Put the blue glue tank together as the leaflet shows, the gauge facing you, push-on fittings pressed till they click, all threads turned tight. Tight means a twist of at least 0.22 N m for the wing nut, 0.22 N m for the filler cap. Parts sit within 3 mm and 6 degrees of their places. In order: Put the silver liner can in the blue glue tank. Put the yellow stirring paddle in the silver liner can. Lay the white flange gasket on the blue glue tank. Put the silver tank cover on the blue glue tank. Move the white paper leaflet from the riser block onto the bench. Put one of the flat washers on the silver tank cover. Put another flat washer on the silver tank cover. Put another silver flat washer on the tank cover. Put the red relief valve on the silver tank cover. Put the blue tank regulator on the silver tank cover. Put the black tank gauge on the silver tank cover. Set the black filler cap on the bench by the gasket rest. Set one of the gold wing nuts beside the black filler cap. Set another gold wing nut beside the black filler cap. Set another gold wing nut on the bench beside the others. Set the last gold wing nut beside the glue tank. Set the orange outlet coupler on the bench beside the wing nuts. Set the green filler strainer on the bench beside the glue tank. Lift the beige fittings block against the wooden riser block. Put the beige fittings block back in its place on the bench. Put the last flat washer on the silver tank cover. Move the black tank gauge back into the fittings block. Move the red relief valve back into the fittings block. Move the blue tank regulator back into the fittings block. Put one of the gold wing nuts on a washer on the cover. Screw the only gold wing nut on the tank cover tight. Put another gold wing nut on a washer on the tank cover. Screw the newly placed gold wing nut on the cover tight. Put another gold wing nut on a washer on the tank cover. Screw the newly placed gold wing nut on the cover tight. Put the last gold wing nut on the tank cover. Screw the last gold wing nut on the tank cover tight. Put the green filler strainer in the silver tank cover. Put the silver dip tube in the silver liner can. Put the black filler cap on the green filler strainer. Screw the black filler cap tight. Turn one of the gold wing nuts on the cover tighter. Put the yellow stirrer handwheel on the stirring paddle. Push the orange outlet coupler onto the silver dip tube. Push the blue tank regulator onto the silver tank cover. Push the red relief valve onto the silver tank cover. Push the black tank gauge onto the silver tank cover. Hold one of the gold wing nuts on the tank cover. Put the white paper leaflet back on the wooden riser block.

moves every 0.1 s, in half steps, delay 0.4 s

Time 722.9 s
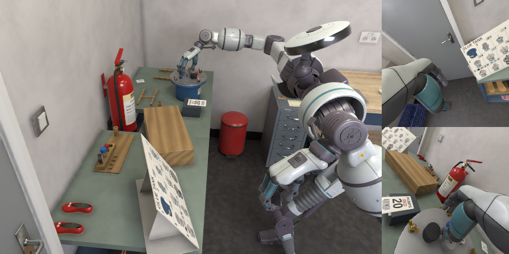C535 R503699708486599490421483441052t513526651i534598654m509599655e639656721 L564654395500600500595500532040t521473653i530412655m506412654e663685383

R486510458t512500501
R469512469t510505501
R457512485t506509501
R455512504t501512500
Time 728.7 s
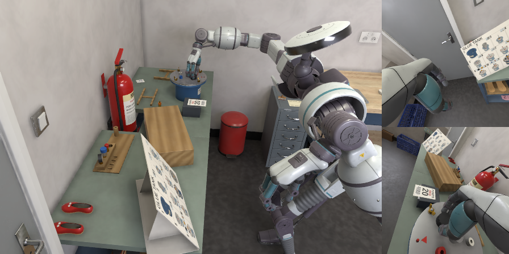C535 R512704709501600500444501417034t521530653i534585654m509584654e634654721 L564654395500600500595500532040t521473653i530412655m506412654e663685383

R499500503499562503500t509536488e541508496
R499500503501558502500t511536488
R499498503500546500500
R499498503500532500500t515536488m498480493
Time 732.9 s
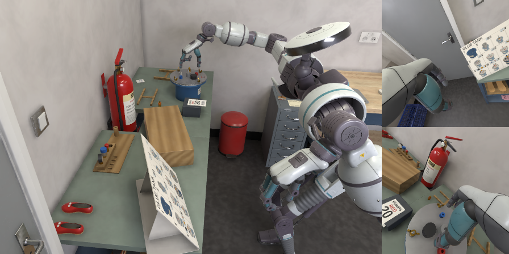C535 R506689712501600499402500479065t522501653i521618654m508554593e640654721 L565654395500600500595500532040t521473653i530412655m506412654e662685383

R451470536504538503500t500509500i500489500
R462484548503538501500t500508500i501489500
R478500560501538502500t500508500i501489500
R497520565503538501500t500509500i501488500
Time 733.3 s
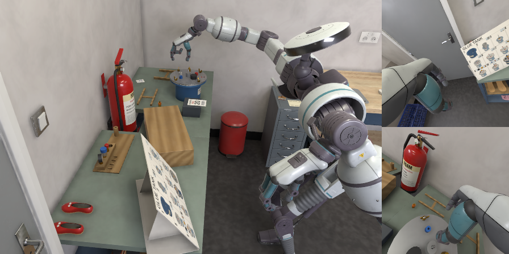C535 R489678716500600499400500508042t522516653i521603655m508554593e626650721 L564654395500600500595500532040t521473653i530412655m506412654e662685383

R513540566504538503500t500509500i501488500
R524562560504538503500t500509500i501489500
R527578554503536501500t500508500i501495500
R524590539503530501500t500503500i501497500
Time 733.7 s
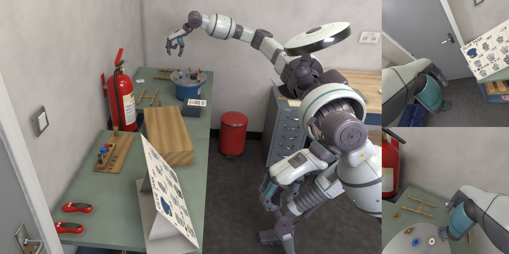C535 R480674725499600499406499534026t522527653i522590655m508554593e617648720 L564654395500600500595500532040t521473653i530412655m506412654e662685383

R517588527503524501500i500499500
R511572512501516502500t500504498i500493498m500500499
R505548504500510500500t500501500i500499500m500500501
R503524501t500504499i500497499m500500499
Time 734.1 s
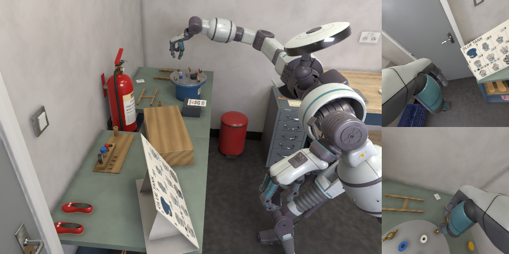C535 R484685737498600501418498557009t522537653i524577655m508554593e621649721 L564654395500600500595500532040t521473653i530412655m506412654e662685383

R500508500t500509498i501493498m500500497
Rt500499501i500502501m500501500
Rt500500501i500501500m500500501
R500502500t500495502i499506502
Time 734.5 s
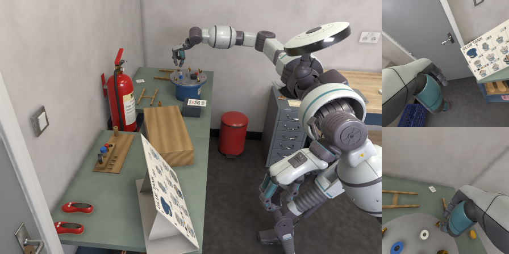C535 R486699741497600502426497567004t522540652i524574654m508554592e624650721 L564654395500600500595500532040t521473653i530412655m506412654e662685383

R501510502501496502500
R502520504501494502500
R504526503
R501524502500498500500
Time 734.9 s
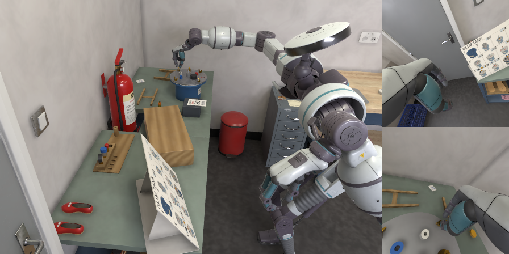C535 R487701741498600502426497568000t522544652i524572654m508555591e623650721 L564654395500600500595500532040t521473653i530412655m506412654e662685383

R500516500
hold
hold
R500498500500504500500
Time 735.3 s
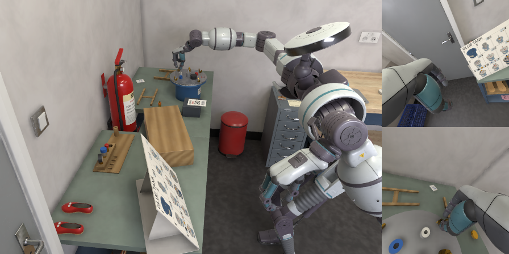C535 R487704741497600502425496566005t522540654i524576655m508554593e625651721 L564654395500600500595500532040t521473653i530412655m506412654e662685383

R500500500500524500500
R499500498500548500500
R498502496500560500500
R498500496500564500500
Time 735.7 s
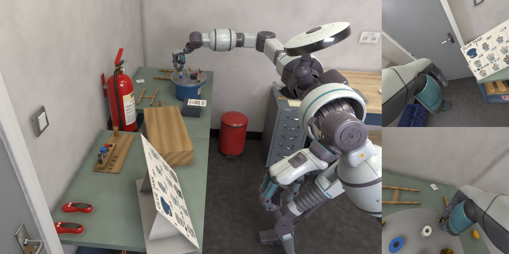C535 R487706741497600503424496565005t522540654i524576655m508554593e625651721 L564654395500600500595500532040t521473653i530412655m506412654e662685383

R499502498502564499500
R499502498501564497500
R499502498501564497500t502501499
R499502498501564497500t504501499
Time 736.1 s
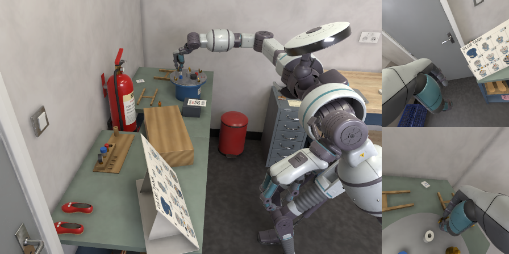C535 R487706741497600503445496583005t521540654i524576655m508554593e620651720 L564654395500600500595500532040t521473653i530412655m506412654e662685383

R500502500501564497500t505502499i499499499e428496480
R502502499499564498500t507502500
R501500497499566498500t509503500
R501502497501566497500t508502500
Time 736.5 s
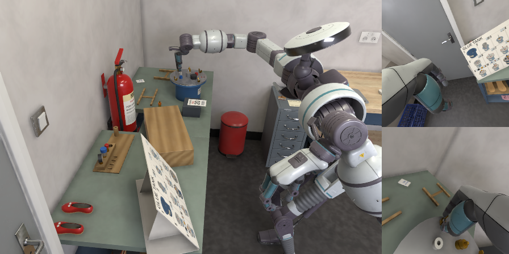C535 R487706741499600503486497599007t517539653i524577655m508554593e608651718 L564654395500600500595500532040t521473653i530412655m506412654e662685383

R501502497501566497500t507506499i500494499m500500499
R501502497501564497500t508511498i501489497m500499496e433498469
R503502496499548498500t510515497i501486496
R502502495499532498500m500500496
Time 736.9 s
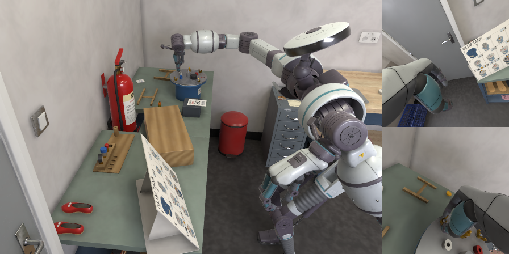C535 R487706741500600503524497597007t515538653i524577655m508554593e594651714 L564654395500600500595500532040t521473653i530412655m506412654e662685383

R503502494499522498500t514512499i499489497m500500496e477488487
R504498498500494500500t515511499i499490497m500500496e506500503
Rm500500496
R504498498t515512499m501500496
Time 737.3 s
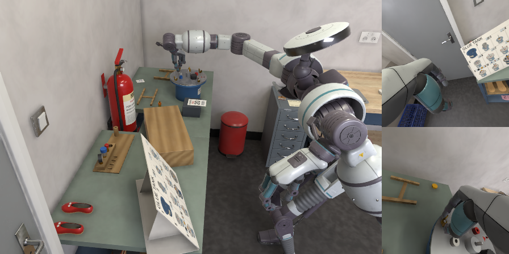C535 R486706741501600503564497577005t508539651i526575655m508554590e582651709 L564654395500600500595500532040t521473653i530412655m506412654e662685383

Rm501500496
hold
R500500500500500500500t514511499i499492497m500501497
hold
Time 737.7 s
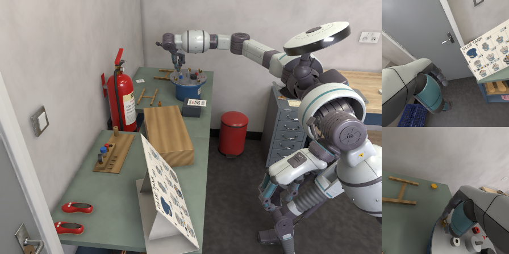C535 R486706742501600504563496578004t508539651i526574655m508554585e583651709 L564655395500600500595500532040t521473653i530412655m506412654e662685383

hold
Rm500501499
R500500500500500500500
hold
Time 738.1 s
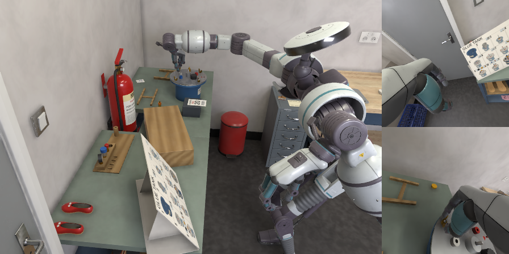C535 R486706742501600504562497578004t507540652i526574655m509554581e583651709 L564654395500600500595500532040t521473653i530412655m506412654e662685383

hold
hold
R502500499499488498500
R504498498499466498500t514508499i500494498m500500502
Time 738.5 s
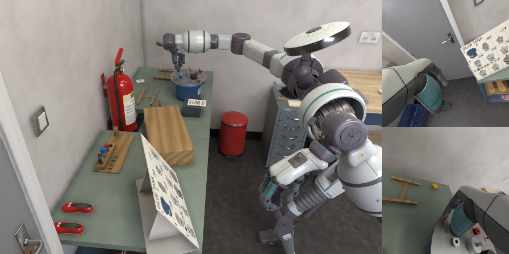C535 R486706742501600504561497579005t508540652i525574654m509555579e583651709 L564654395500600500595500532040t521473653i530412655m506412654e662685383

R504496498499450498500t513502501i499500500m500499508
R503494501498446501500t511498501i499504500m499500510
R501490502498454501500m499501509
R500482500501466502500t508498500i499504500
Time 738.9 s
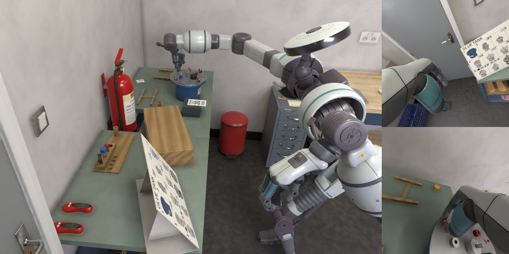C535 R486706742501600504557497582005t508540652i525574654m509556579e584651710 L564654395500600500595500532040t521473653i530412655m506412654e662685383

R497474499501482502500t506500500i499503501m500500503
R497470499t505501500i499501500
R498480501
Rt499501500i500499500m500499502
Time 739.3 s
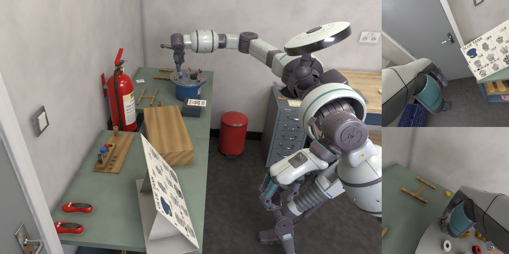C535 R487705742500600503522497597010t518537653i524578654m508556589e595651714 L564654395500600500595500532040t521473653i530412655m506412654e662685383

Rt498501500
hold
hold
Rt499494501i500507501m500500505
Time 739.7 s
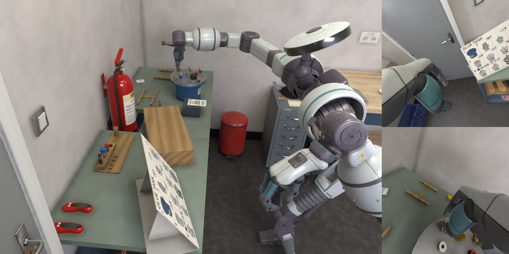C535 R486700741499600503517497598010t524537653i523579655m508555591e598650715 L564654395500600500595500532040t521473653i530412655m506412654e662685383

Rt499479503i499524503m499506527
Rt499463502i506538502m498535553
Rt500458498i507540497m499562553
Rt501467495i507528495m499567533
Ri506514496m503542509
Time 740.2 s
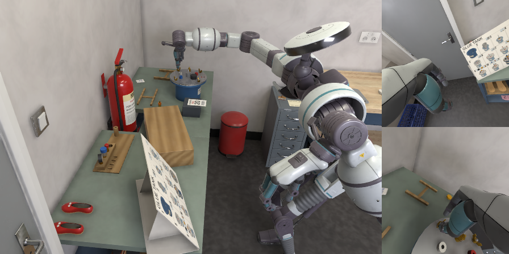C535 R487700742499600503518497598010t522537653i523580655m508554594e598650715 L564654395500600500595500532040t521473653i530412655m506412654e662685383

Rt500492498m502522501
hold
hold
hold
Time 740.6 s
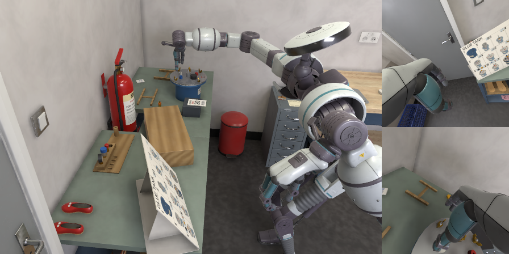C535 R487701742499600503518497598100t521494654i529621656m507609653e598650715 L564654395500600500595500532040t521473653i530412655m506412654e662685383

hold
R500496500t500503501i501503499m501500500
R504478507500498500500t500509501i501500499m501496500
R508460518t500512501i501497499m500493500
R517458543500496500500t500513501i500494499m500490500
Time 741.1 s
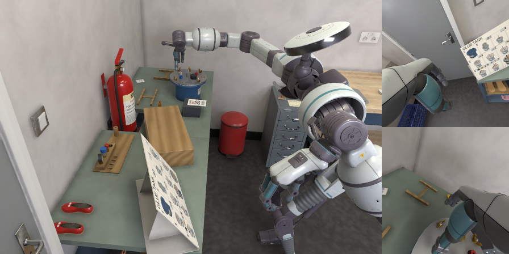C535 R487701742499600503518497598119t521486652i533624655m508630655e598650715 L564654395500600500595500532040t521473653i530412655m506412654e662685383

R525472566500494500500t500511500i500494498m500489500
R532496587498494501500t500511500i500494499m500489500
R534514595498492501500t500511500i500492500m500489500
R538530598500490500500t500511500i500491500m500489500
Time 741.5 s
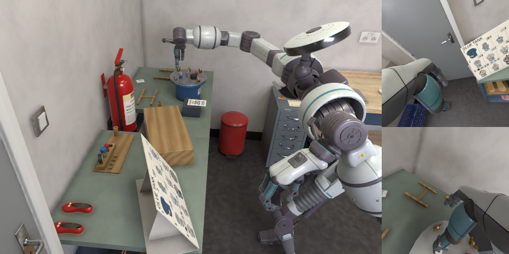C535 R487695744499600503516497599107t521496653i534621656m509625654e599649716 L564654395500600500595500532040t521473653i530412655m506412654e662685383

R537540596500488500500t500505500i500489500m500489500
R536546594500486500500t500503500i500489500m500488500
R534548591500484500500t500503500i500495500m500495500
R534550591500484500500i500495500m500495500
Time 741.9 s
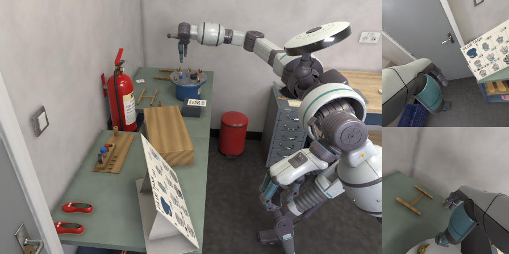C535 R493694759499600502512498599085t521508653i533613655m509613654e605649717 L564654395500600500595500532040t521473653i530412655m506412654e662685383

R533554589498484501500t500503500m500498500
R535556588499486503500t500501500i500498500
R535556588501486502500t500510499i500495499m500494499
R535558588501488502500t500501500i500499500m500499500
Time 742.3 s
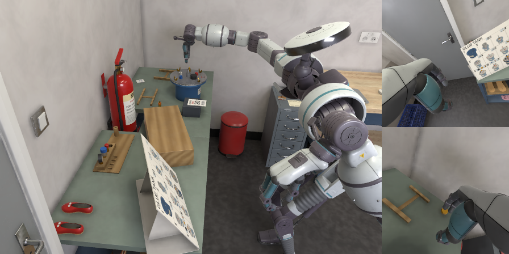C535 R500703778500600501502499600066t521514653i533601655m509600655e611651719 L564654395500600500595500532040t521473653i530412655m506412654e662685383

R531560586501490502500m500501500
R528566580501492502500e476508497
R525568571500494500500i500501500e468508492
R517564548503494501500
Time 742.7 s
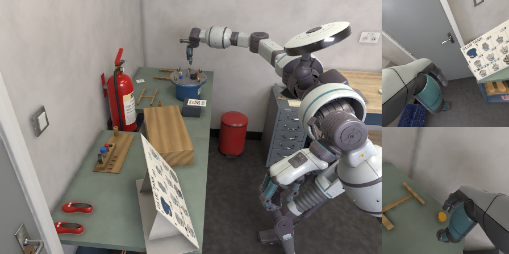C535 R508715798501600500491500600056t521520653i533597654m509596654e614652719 L564654395500600500595500532040t521473653i530412655m506412654e662685383

R510554526503496501500
R505532509
R501512502
hold
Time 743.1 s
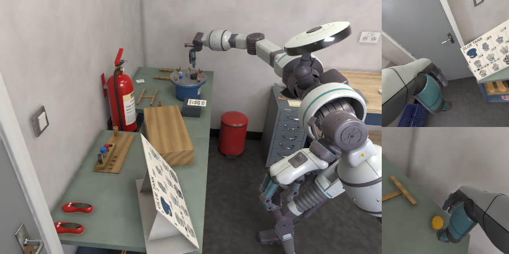C535 R514728814501600499485501599060t521518653i533598655m509598654e609654718 L564654395500600500595500532040t521473653i530412655m506412654e663685383

hold
hold
R495524498
R490546499500498500500
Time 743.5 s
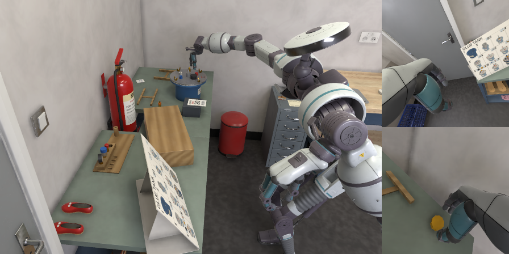C535 R514734816500600500484500599060t521518653i533598655m509598654e607655718 L564654395500600500595500532040t521473653i530412655m506412654e662685383

R490554499
R496544500
R500526500
hold
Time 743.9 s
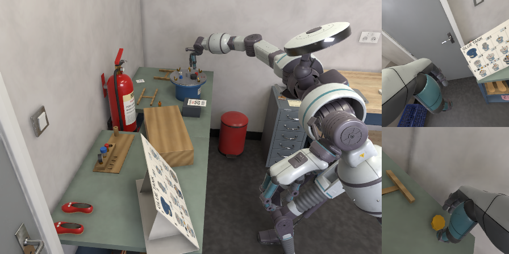C535 R514737815500600500484500599060t521518653i533598655m509598654e606656718 L564654395500600500595500532040t521473653i530412655m506412654e662685383

hold
Rt500502500i500498500m500498500
Rt500505500i500495500m500495500
hold
